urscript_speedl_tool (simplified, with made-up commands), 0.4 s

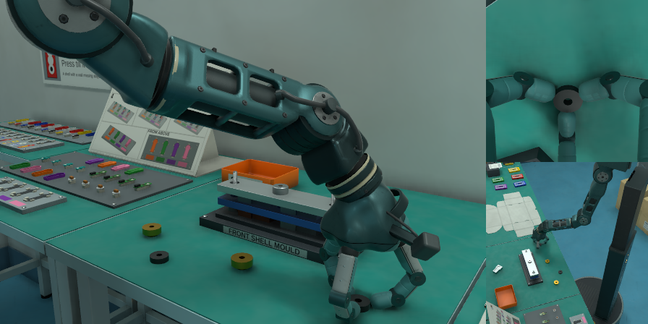R 140 316 503, 0 100 0, -100 0 7, 27, tips 0 -22 135, 19 11 135, -19 11 135. Base. Camera 313, 0 25 97, 100 0 0

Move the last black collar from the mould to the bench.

speedl(in_tool([0.000, 0.000, 0.000, 0.00, 0.00, 0.00]), a=5)
rq_move(175)
set_thumb([0.000, -0.016, 0.002])
set_index([0.019, 0.011, 0.002])
set_middle([-0.021, 0.012, 0.002])
set_base([0.000, 0.000, 0.000])
